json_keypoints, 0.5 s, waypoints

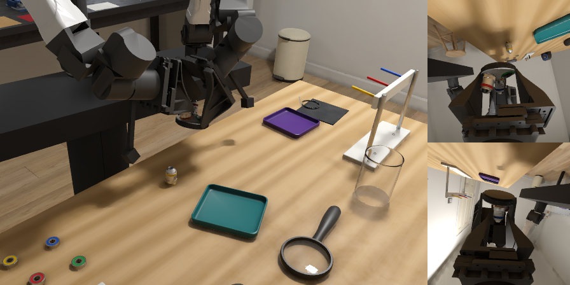R 377 19 127, -8 96 -28, -98 -13 -15, 32. L 382 44 96, 10 -84 -53, 99 4 12, 69. Camera 982 -435 510, -63 57 -52, 64 77 6
{"right": {"points": [387.0, -95.7, 160.8, 403.0, 22.5, 131.2, 351.6, 15.8, 123.1]}, "left": {"points": [370.4, 145.1, 159.7, 426.3, 45.8, 101.3, 337.9, 42.6, 90.3]}}

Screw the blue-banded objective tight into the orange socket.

{"right": {"points": [432.6, -80.3, 174.7, 396.0, 29.6, 138.3, 363.9, 10.0, 131.2]}, "left": {"points": [426.1, 133.2, 174.9, 427.5, 25.2, 109.2, 356.0, 58.7, 100.7]}}
